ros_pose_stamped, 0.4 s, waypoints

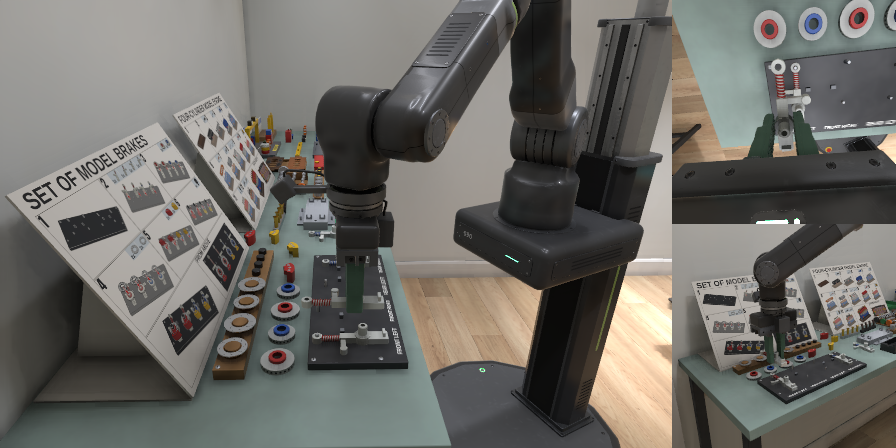R 590 178 99, 0 0 -100, -43 -90 0, 21. Base. Camera 825 612 405, -40 -83 -38, -90 43 0
pose: {position: {x: 0.5904, y: 0.1777, z: 0.0985}, orientation: {x: -0.975, y: 0.221, z: -0.002, w: 0.002}}
gripper: {position: 0.0209}
base: {forward: 0.0000, left: 0.0000, turn_left: 0.000}

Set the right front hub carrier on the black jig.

pose: {position: {x: 0.5457, y: 0.1035, z: 0.0815}, orientation: {x: -0.977, y: 0.213, z: 0.000, w: -0.001}}
gripper: {position: 0.0000}
base: {forward: 0.0001, left: 0.0000, turn_left: 0.000}
